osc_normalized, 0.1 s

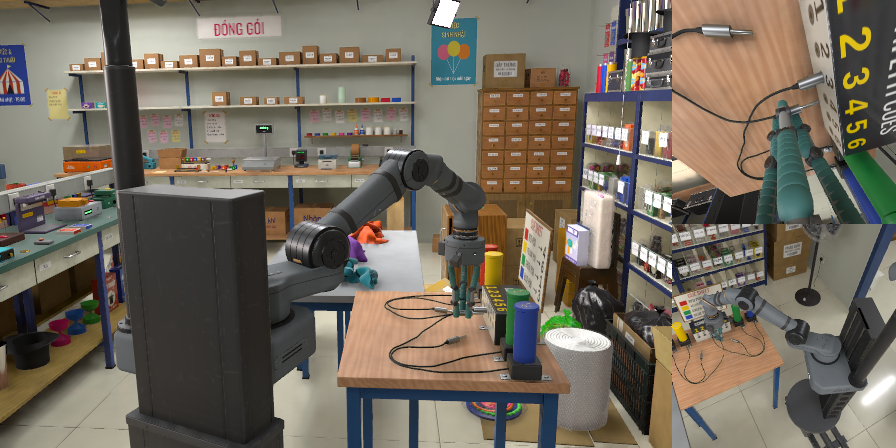R 629 -248 53, -1 1 -100, 70 -72 -2, 19. Base. Camera -798 -632 591, 87 46 -20, 46 -89 -2

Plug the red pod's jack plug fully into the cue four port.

[0.005, -0.001, -0.003, 0.000, 0.000, 0.000, 0.86, 0.000, 0.000, 0.000]
